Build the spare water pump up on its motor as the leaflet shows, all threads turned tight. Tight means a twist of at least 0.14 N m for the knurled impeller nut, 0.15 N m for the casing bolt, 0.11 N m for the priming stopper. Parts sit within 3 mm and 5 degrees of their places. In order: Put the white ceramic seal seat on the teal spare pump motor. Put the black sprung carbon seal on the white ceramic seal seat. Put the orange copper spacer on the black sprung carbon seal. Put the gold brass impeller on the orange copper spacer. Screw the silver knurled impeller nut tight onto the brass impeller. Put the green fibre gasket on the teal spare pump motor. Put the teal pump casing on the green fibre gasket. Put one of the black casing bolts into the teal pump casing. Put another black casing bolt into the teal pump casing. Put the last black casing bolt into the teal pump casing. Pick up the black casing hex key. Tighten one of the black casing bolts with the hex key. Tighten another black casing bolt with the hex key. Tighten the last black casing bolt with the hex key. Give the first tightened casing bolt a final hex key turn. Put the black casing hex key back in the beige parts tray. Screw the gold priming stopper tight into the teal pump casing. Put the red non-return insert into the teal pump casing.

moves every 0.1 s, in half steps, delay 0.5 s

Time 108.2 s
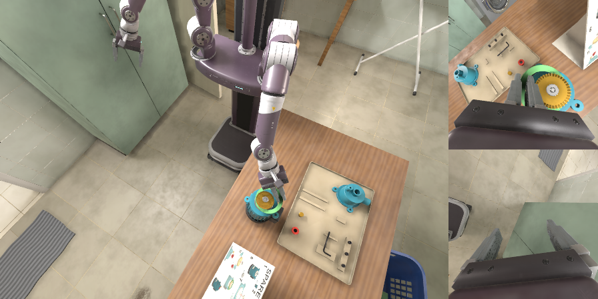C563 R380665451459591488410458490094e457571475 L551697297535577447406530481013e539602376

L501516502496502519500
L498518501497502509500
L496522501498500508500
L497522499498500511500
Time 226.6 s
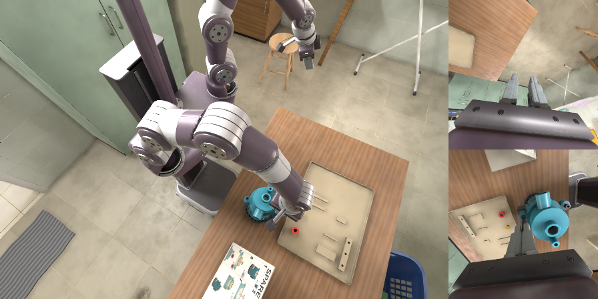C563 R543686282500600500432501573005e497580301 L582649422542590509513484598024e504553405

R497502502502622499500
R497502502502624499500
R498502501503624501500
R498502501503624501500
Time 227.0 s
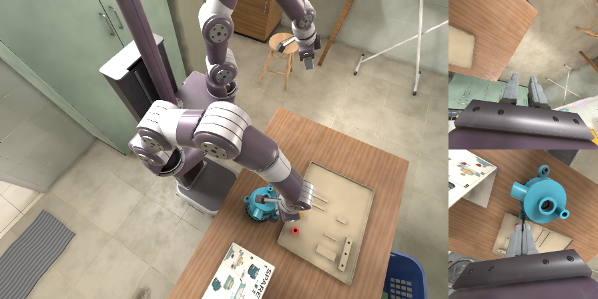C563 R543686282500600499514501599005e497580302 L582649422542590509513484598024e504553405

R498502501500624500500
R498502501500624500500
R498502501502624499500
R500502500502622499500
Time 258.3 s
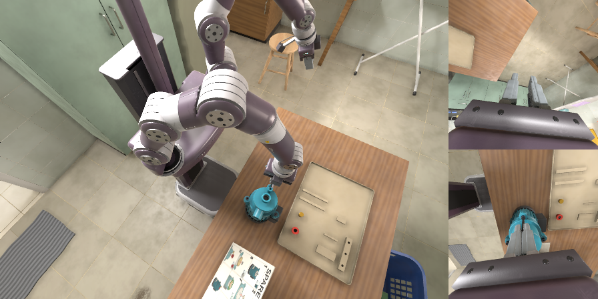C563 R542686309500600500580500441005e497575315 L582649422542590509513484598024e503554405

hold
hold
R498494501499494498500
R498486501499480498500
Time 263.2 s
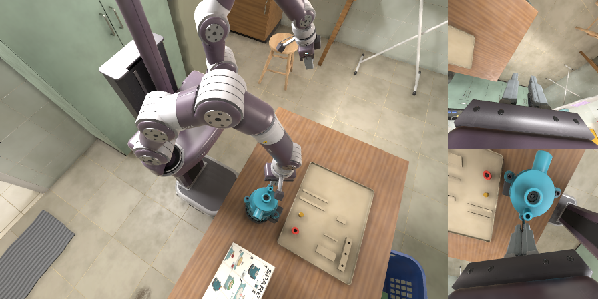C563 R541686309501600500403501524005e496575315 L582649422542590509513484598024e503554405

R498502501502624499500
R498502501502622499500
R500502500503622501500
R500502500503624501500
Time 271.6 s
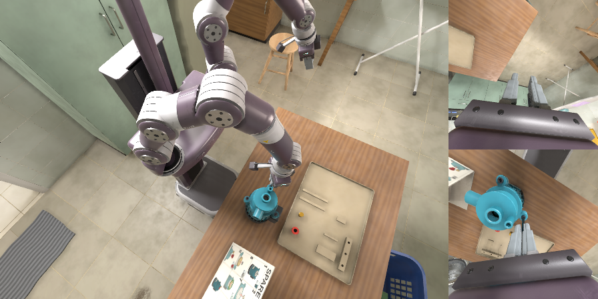C563 R541686309500600499511501599005e497575316 L582649422542590509513484598024e503554405

R500502500502624499500
R500502500502622499500
R500502500502624499500
R499502498502624499500
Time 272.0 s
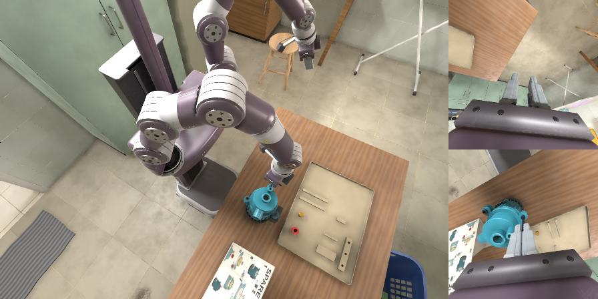C563 R541686310500600500583500555005e497575316 L582649422542590509513484598024e503554405

R499502498502622499500
R499502498500622500500
R499502498500622500500
R499502498500616500500
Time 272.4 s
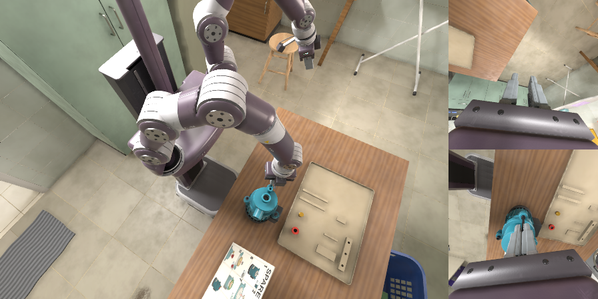C563 R541687310500600500595500470005e497575316 L582649422542590509513484598024e503554405

R499502498502574499500
R497502499500528500500
hold
hold
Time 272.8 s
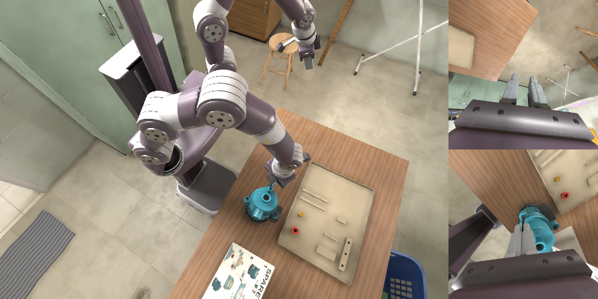C563 R542687309500600500538500408005e497575315 L582649422542590509513484598024e503554405

R497494499502494499500
R497486499502480499500
R497480499500442500500
R498482501500404500500
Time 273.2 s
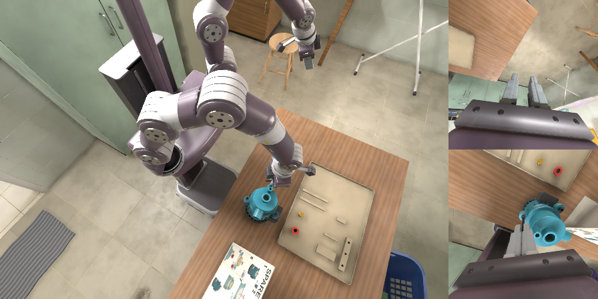C563 R542687309500600500506500400005e497575316 L582649422542590509513484598024e503554405

R497490502500386500500
R498496501499380498500
R497498499499378498500
R496498501500380500500
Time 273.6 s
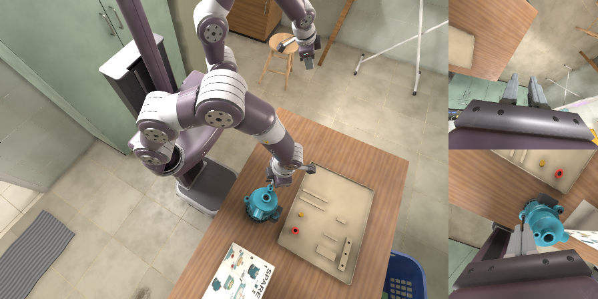C563 R541684309500600500534500406005e496574316 L582649422542590509513484598024e503554405

R496498501500382500500
R496498501500380500500
R496498498500380500500
R496498498500380500500
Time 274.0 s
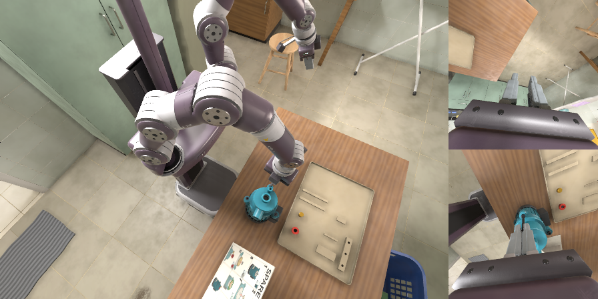C563 R542683310501600500589499455005e495573316 L582649422542590509513484598024e503554405

R496500498500380500500
R497500499499378498500
R497498499499380498500
R496498498499380498500
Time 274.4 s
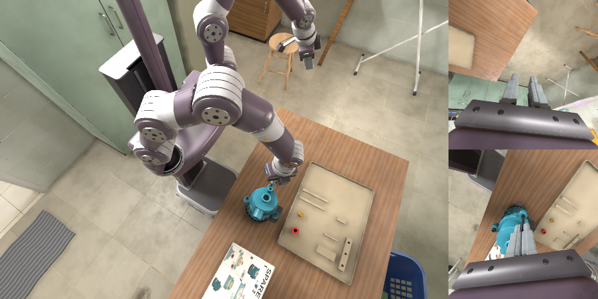C563 R541683310500600500592500539005e495573316 L582649422542590509513484598024e503554405

R496498498498380501500
R496498498498380501500
R497498499499380498500
R497500499499380498500
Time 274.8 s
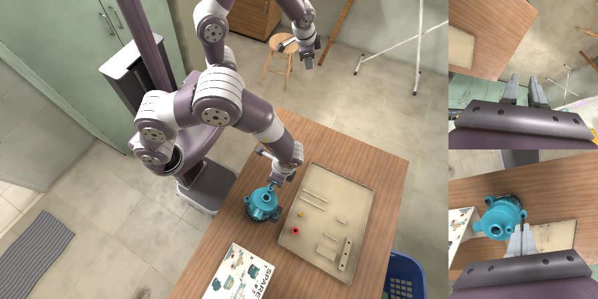C563 R541683309500600500529500596005e495573316 L582649422542590509513484598024e503554405

R499498498500380500500
R499498498500380500500
R499498498499380498500
R499500498499380498500
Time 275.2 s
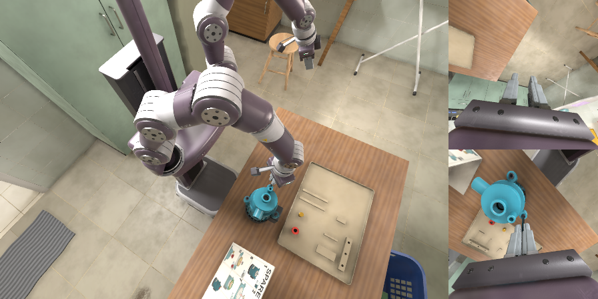C563 R541683309500600500437500578005e495573316 L582649422542590509513484598024e503554405

R498498501499378498500
R498498501500390500500
R497498499500428500500
hold
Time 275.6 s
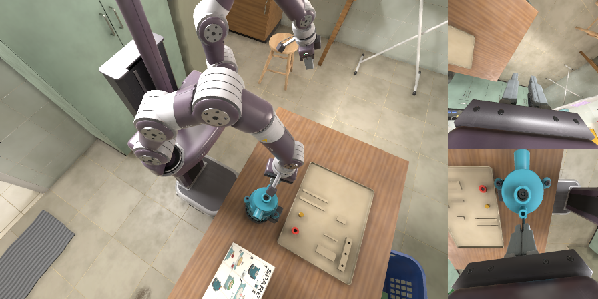C563 R541683309500600500401500513005e495573316 L582649422542590509513484598024e503554405

hold
R497498499500500500500
hold
R497504499
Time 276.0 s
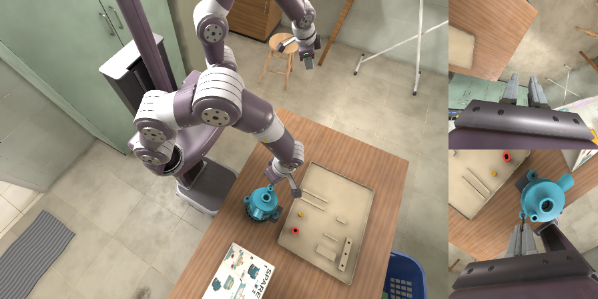C563 R541683309500600500418500442005e495574316 L582649422542590509513484598024e503554405

R499508498
R500510500
R498508501
R497508499
R497508499499506498500
R497506499500544500500
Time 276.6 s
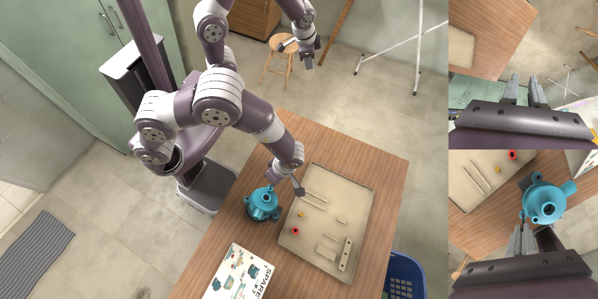C563 R541684309500600500419500441005e496574315 L582649422542590509513484598024e503554405

R497502499500586500500
R497502499502610499500
R497502499502614499500
R497502499502616499500
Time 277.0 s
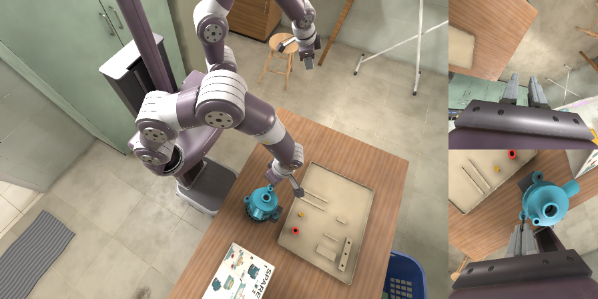C563 R541686309500600500419500441005e497575315 L582649422542590509513484598024e503554405

R497502499500614500500
R498502501501614502500
R498502501503616501500
R498502501502616499500
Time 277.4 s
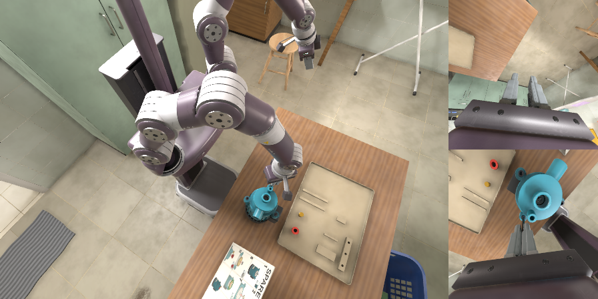C563 R541687309500600500400500498005e497575315 L582649422542590509513484598024e503554405

R498502501502616499500
R498502501502614499500
R498502501502616499500
R500502500502616499500
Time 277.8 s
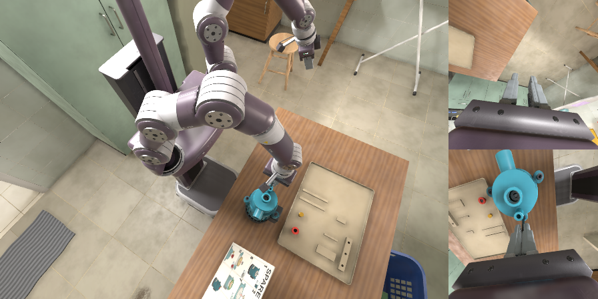C563 R541687309500600500438500579005e497575315 L582649422542590509513484598024e503554405

R500502500502616499500
R500502500502616499500
R500502500500616500500
R500502500500616500500e507496500 Le500502500
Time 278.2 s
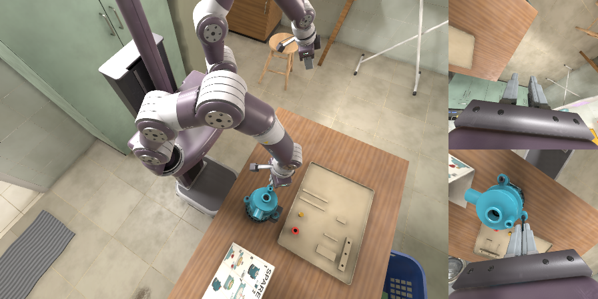C563 R541687309500600500506500600005e497575316 L582649422542590509513484598024e503554405

R500502500501614497500
R499502498501614497500
R499502498502610499500
R499502498500572500500
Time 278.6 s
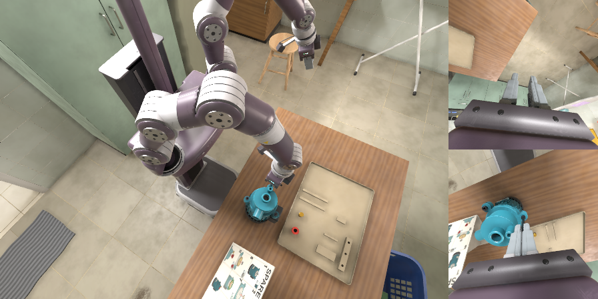C563 R541687309499600500584500555005e497576316 L582649422542590509513484598024e503554405

hold
R499502498
hold
R499502498502510499500
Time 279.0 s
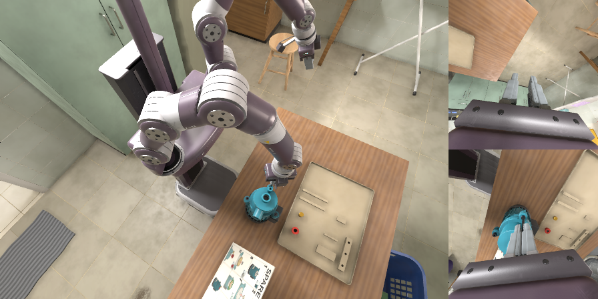C563 R541687309500600500599500487005e497575315 L582649422542590509513484598024e503554405

R499502498502548499500
R499502498500582500500
R499502498500566500500
hold
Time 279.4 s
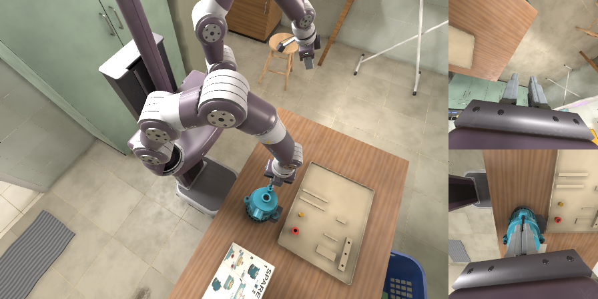C563 R541687309500600500594500467005e498575316 L582649422542590509513484598024e503554405

R499502498501508497500
hold
hold
R499502498499540498500
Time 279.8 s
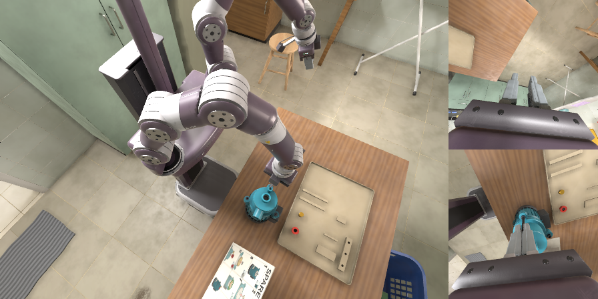C563 R541687309499600500573501432006e498575315 L582649422542590509513484598024e503554405

R499502498499572498500
R499502498501560497500
hold
hold
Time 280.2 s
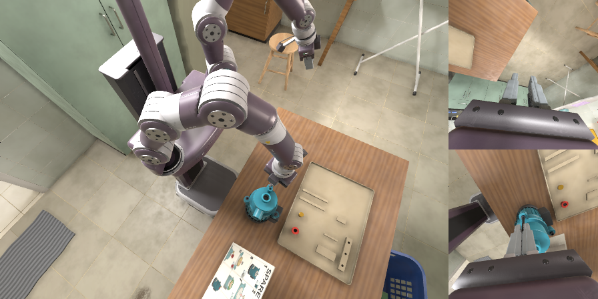C563 R541687309500600500573500431006e498575315 L582649422542590509513484598024e503554405

hold
R499502498499494498500
R499500498499484498500
R499492498
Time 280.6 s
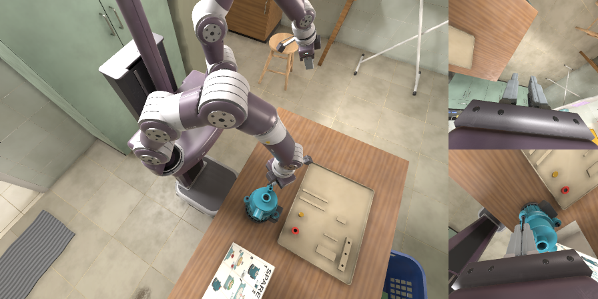C563 R542687309500600500546500411006e498575315 L582649422542590509513484598024e503554405

R496480498500494500500
R496466498500494500500
R494460499499484498500
R494458499500460500500
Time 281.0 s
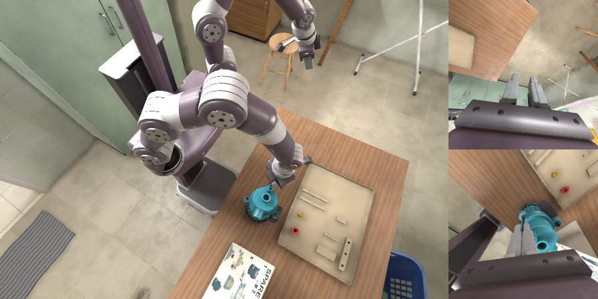C563 R542687309500600500551500414006e498575315 L582649422542590509513484598024e503554405

R494458499500434500500
R493458497500422500500
R491458497500420500500
R491458497500420500500
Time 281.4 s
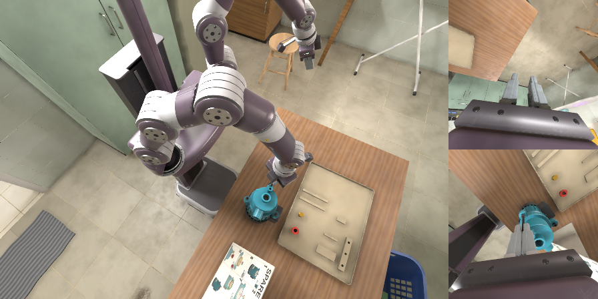C563 R541680309501600500559499419005e494572316 L582649422542590509513484598024e503554405

R491458497500418500500
R491458497498418501500
R489458498498420501500
R488458496500420500500
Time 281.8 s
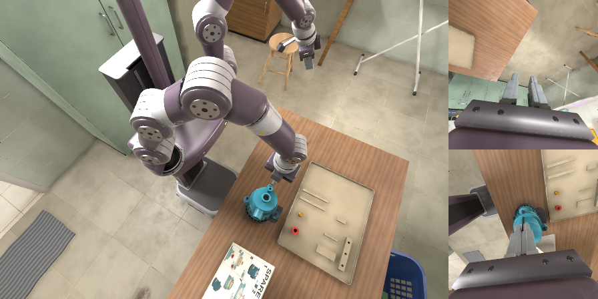C563 R541673309501600500590499456005e489567316 L582649422542590509513484598024e503554405

R484462494500420500500
R483466492500420500500
R480470492498420501500
R477476491498418501500
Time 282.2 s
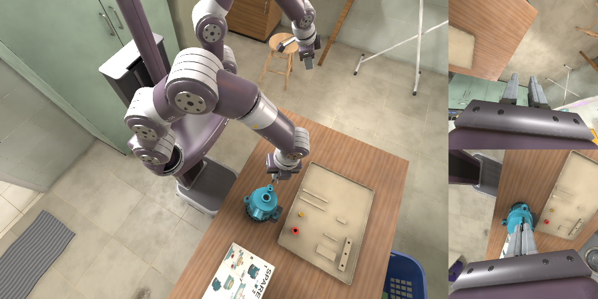C563 R539663308501600500598499521005e484563317 L582649422542590509513484598024e503554405

R477480491498418501500
R474484491500420500500
R471488488500420500500
R468494485500420500500
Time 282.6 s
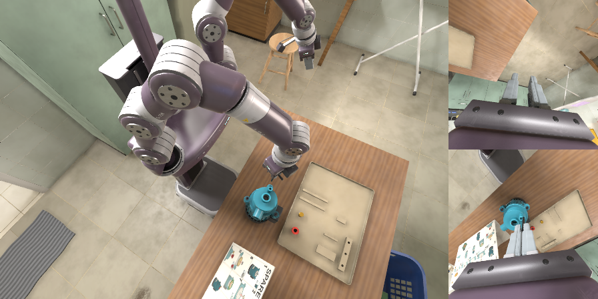C563 R535656307501600500570500571005e478560317 L582649422542590509513484598024e503554405

R466498485498420501500
R466504485498420501500
R467508486498418501500
R471514488500420500500
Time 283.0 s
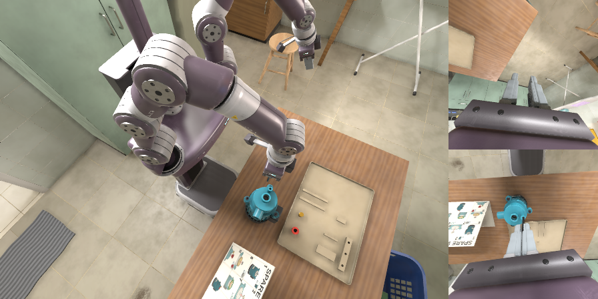C563 R530653305501600500518500598005e473558317 L582649422542590509513484598024e503554405

R473518489499418498500
R479522490499420498500
R480526492497420499500
R484532494498420501500
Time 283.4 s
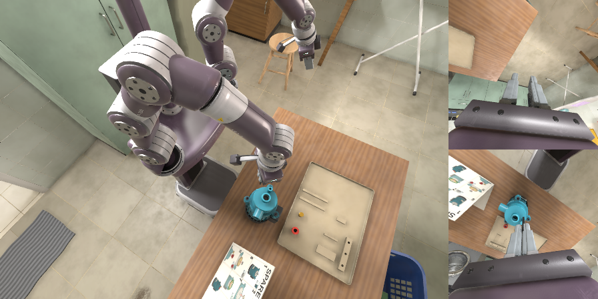C563 R524654302500600500468500595005e469557316 L582649422542590509513484598024e503554405

R487536495500418500500
R489538495500418500500
R491538497499418498500
R491538497499420498500
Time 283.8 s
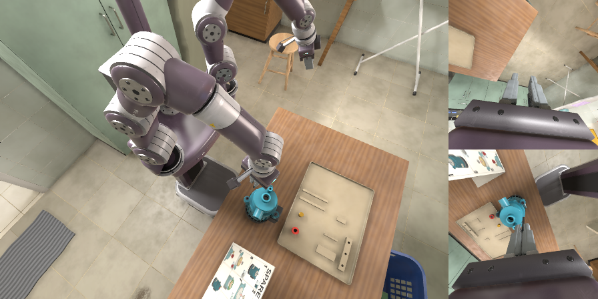C563 R520659300500600500421500561005e468557315 L582649422542590509513484598024e503554405

R492538496499422498500
R492540496499428498500
R493542497499440498500
R494540499500466500500
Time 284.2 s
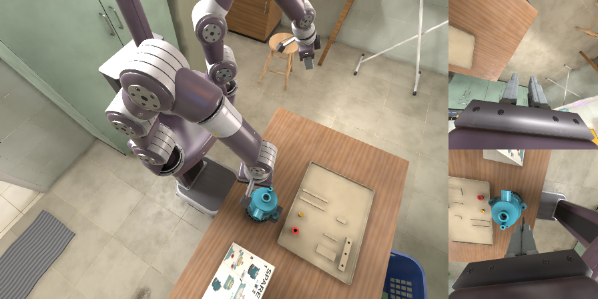C563 R518667299500600500400500506005e472559314 L582649422542590509513484598024e503554405

R497534499500486500500
R497520499
R498506501499500498500
hold
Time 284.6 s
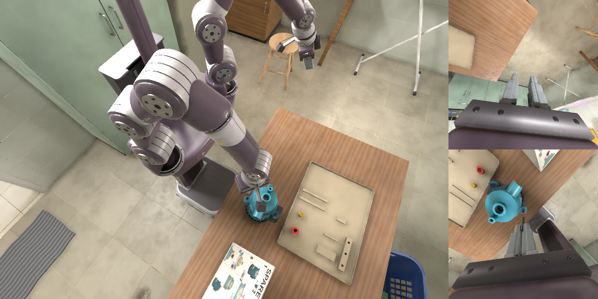C563 R516677299500600500412500453005e477562312 L582649422542590509513484598024e503554405

R497498499
R499498498500496500500
R502500496500472500500
R504502492500444500500
